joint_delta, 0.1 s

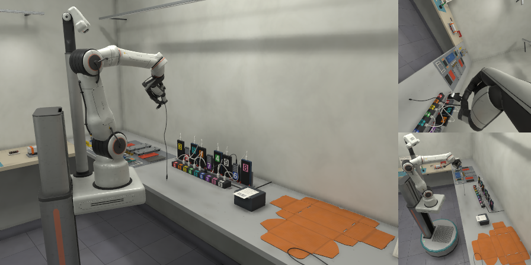R joints -35 -20 117 -126 -60 95, 389 358 1267, 48 18 -86, -34 94 0, 0, tips 24 57 155, 27 74 157, 9 64 89, -15 61 79, -32 59 72. Torso joints 578. Base. Camera -57 -1381 1538, 35 91 -24, 93 -36 -1

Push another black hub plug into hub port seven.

R501500501502500498500t501509495i501492495m500500500r500500500l501500500 B499504500
